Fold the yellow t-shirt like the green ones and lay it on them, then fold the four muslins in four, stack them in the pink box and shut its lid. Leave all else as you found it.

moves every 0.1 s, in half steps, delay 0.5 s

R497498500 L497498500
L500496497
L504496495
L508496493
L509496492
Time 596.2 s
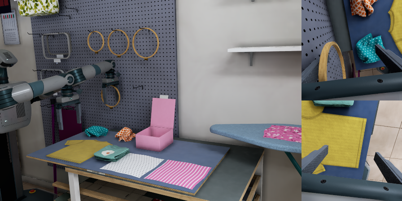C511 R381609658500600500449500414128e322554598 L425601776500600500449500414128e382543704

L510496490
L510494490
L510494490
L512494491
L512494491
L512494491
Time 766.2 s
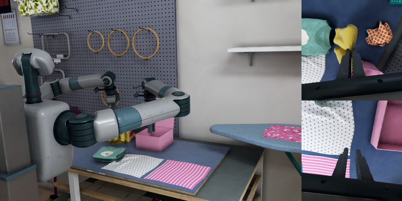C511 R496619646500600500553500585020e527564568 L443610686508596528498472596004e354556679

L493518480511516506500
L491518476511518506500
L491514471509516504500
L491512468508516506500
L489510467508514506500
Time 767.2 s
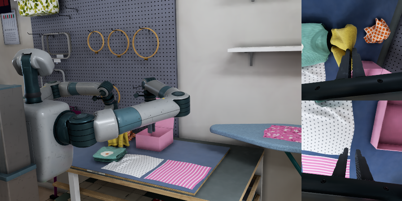C511 R496619646500600500553500585020e527564568 L442618683511590542509457590004e354559680

L485504447508510503500e516462489
L484506448508508503500e516464489
L484508451508506503500
L484510454507504500500
L488514456508502499500
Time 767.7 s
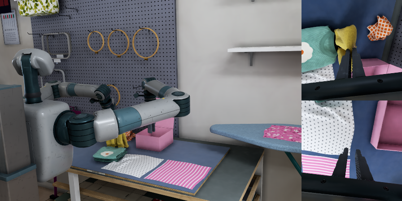C511 R496619646500600500553500585020e527564568 L440620675512588546517453587004e355559679

L488516456510500497500e528488489
L488520456510500497500e535476483
L486520458511500498500e535474483
L486522458510500497500
L487524461510500497500
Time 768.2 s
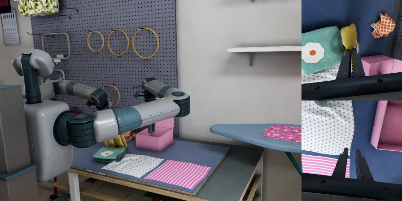C511 R496619646500600500553500585020e527564568 L438621665513586550522449583004e358553677

L487526463510500497500
L489528464511500498500e546502482
L489532464512500497500e551488475
L490532466512500497500e551490475
L488532466512500497500e555504473
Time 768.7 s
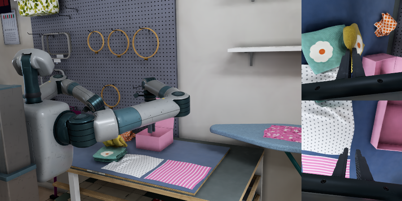C511 R496619646500600500553500585020e527564568 L436625657515582555521443579004e365550675

L489532467512500497500e556502472
L489532467512500497500e563494462
L489532467515500496500e568496458
L489532467516500495500e573496452
L488530469516500495500e574496447
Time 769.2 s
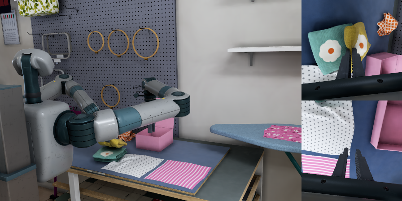C511 R496619646500600500553500585020e527564568 L434631650517577561520437575004e373549671

L491520478512500497500e555494459
Le532494474
L496504495
hold
hold
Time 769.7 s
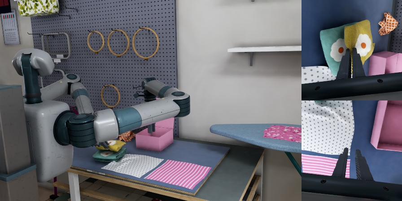C511 R496619646500600500553500585020e527564568 L433638644518571568518430569004e386549664

hold
hold
hold
hold
hold
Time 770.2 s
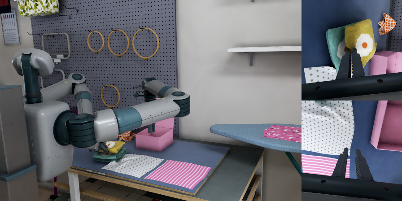C511 R496619646500600500553500585020e527564568 L432640641519567572517426565004e393548658

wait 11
L496500495
L497502490
L495504486
L496506482502502501500
L494506481
L494506478
L494506481
L495506484
hold
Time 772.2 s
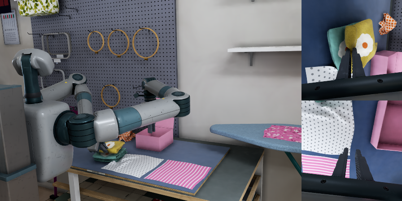C511 R496619646500600500553500585020e527564568 L432641641519567572517426565004e394549658

hold
L498500496
hold
hold
hold
